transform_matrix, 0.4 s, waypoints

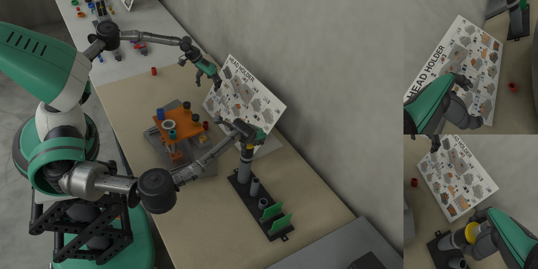R 660 -157 216, 0 -1 -100, 76 65 0, 37, tips 16 20 125, 25 73 125, 5 73 126, -9 40 59, -21 40 54. L 634 277 173, 0 0 -100, -81 58 0, 68, tips 15 -5 124, 24 -89 126, 6 -88 126, -10 -40 66, -21 -38 59. Base. Camera 277 -881 1168, 18 65 -74, 96 -28 -1
right matrix: -0.651 0.759 -0.001 0.660 0.759 0.651 -0.006 -0.157 -0.004 -0.005 -1.000 0.216; gripper: 0.037; thumb: 0.016 0.020 0.125; index: 0.025 0.073 0.125; middle: 0.005 0.073 0.126; ring: -0.009 0.040 0.059; little: -0.021 0.040 0.054
left matrix: -0.582 -0.813 0.001 0.634 -0.813 0.582 -0.003 0.277 0.001 -0.003 -1.000 0.173; gripper: 0.068; thumb: 0.015 -0.005 0.124; index: 0.024 -0.089 0.126; middle: 0.006 -0.088 0.126; ring: -0.010 -0.040 0.066; little: -0.021 -0.038 0.059
base: 0.000 0.000 0.000

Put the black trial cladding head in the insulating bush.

right matrix: -0.651 0.759 0.002 0.660 0.759 0.651 -0.004 -0.156 -0.005 -0.001 -1.000 0.306; gripper: 0.022; thumb: 0.019 0.057 0.111; index: 0.022 0.054 0.120; middle: 0.006 0.053 0.118; ring: -0.010 0.042 0.056; little: -0.021 0.041 0.052
left matrix: -0.581 -0.814 0.003 0.632 -0.814 0.581 -0.003 0.278 0.001 -0.004 -1.000 0.173; index: 0.024 -0.088 0.126; middle: 0.006 -0.089 0.125; ring: -0.010 -0.041 0.065
